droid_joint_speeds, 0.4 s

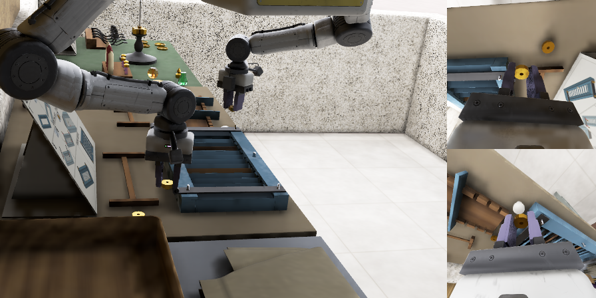R joints 39 39 -72 89 51 -74 -65, 458 -222 898, 0 1 -100, -91 -42 0, 24. L joints -4 52 -82 130 3 -77 52, 62 203 889, 1 0 -100, 53 85 0, 24. Torso joints 557. Base. Camera -954 761 1412, 77 -53 -36, -53 -84 9

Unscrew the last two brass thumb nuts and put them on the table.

[-0.03, -0.27, 0.09, -0.69, 0.02, 0.23, 0.07, 0.85, 0.00, -0.11, -0.07, -0.45, -0.05, 0.33, -0.03, 0.85, 0.000, 0.000, 0.000, 0.000]
